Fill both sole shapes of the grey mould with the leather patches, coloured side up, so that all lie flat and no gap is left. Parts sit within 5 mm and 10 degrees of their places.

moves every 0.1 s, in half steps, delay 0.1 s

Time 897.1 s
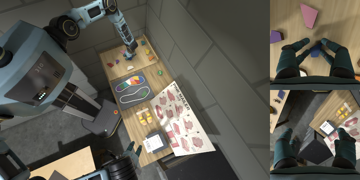C569 R483654227500600500544500590112t519434631i519566631m481566631r481434631e410611205 L471735421481594529584500555028t519523631i519479631m481478631r481521631e450613415

Lt500498499i500504499m500504499r500496499
Lt500499499i500505499m500506499r500494499
Lt500498499i500505498m500508498r500493498
L496496500i500504499m500507499r500493499
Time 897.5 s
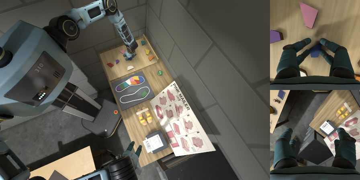C569 R483654227500600500544500590112t519434631i519566631m481566631r481434631e410611205 L471736421481594529584500555020t519519630i519483630m481479631r481521631e450614414

L496478498500498500500
L498460492499492497500
L505448462499462486500
L511448426497428471500m500507498
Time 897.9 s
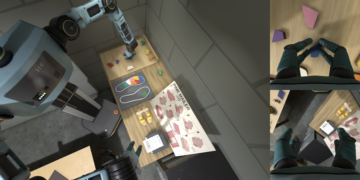C569 R483654227500600500544500590112t519434631i519566631m481566631r481434631e410611205 L471731420481594528582499558015t519517630i519486630m481479631r481521631e449611415

L517460398496400466500
L519472385494388465500
L522484380490382467500
L526490377488380471500
